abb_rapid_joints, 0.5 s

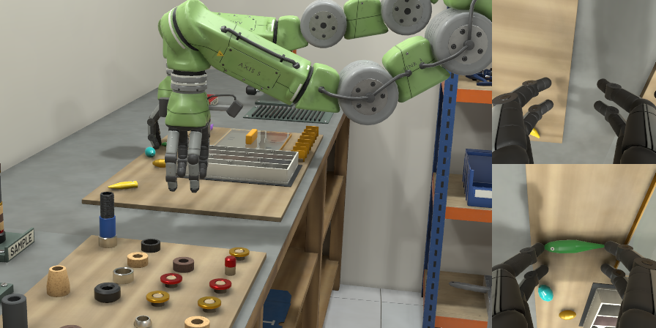R joints 0 28 39 27 146 114 -41, 634 -179 825, -1 6 -100, -100 -7 0, 84, tips 18 -49 147, 18 51 147, -18 49 147, -18 -48 147. L joints 5 7 40 68 116 153 21, 544 236 870, 0 0 -100, 0 100 0, 63, tips 18 40 146, 18 -40 146, -18 -39 146, -18 39 146. Torso joints 695. Base. Camera 320 1562 1262, 9 -96 -26, -99 -10 3
T_ROB_R: MoveAbsJ [-0.3,27.5,38.8,26.8,145.8,114.2,-41.1], vmax, fine, tool0;
T_ROB_R: g_MoveTo 83.9;
T_ROB_R: Set_thumb [18.3,-48.9,146.8];
T_ROB_R: Set_index [18.4,51.1,146.9];
T_ROB_R: Set_middle [-18.4,48.9,146.9];
T_ROB_R: Set_ring [-18.4,-48.1,146.8];
T_ROB_L: MoveAbsJ [4.8,7.5,39.6,68.0,115.7,153.1,20.7], vmax, fine, tool0;
T_ROB_L: g_MoveTo 63.2;
T_ROB_L: Set_thumb [18.4,39.6,146.4];
T_ROB_L: Set_index [18.4,-39.6,146.2];
T_ROB_L: Set_middle [-18.4,-39.2,146.3];
T_ROB_L: Set_ring [-18.4,39.3,146.2];
Set_torso [695.0];
Set_base [0.0,0.0,0.0];

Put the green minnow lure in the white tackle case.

T_ROB_R: MoveAbsJ [-0.3,27.5,38.8,26.9,145.9,114.1,-41.1], vmax, fine, tool0;
T_ROB_R: g_MoveTo 66.0;
T_ROB_R: Set_thumb [18.3,-44.6,146.8];
T_ROB_R: Set_index [18.4,45.9,146.8];
T_ROB_R: Set_middle [-18.4,42.2,146.8];
T_ROB_R: Set_ring [-18.4,-41.2,146.8];
T_ROB_L: g_MoveTo 63.3;
T_ROB_L: Set_thumb [18.4,40.4,146.2];
T_ROB_L: Set_index [18.4,-39.9,146.1];
T_ROB_L: Set_middle [-18.4,-39.3,146.3];
T_ROB_L: Set_ring [-18.4,39.4,146.1];
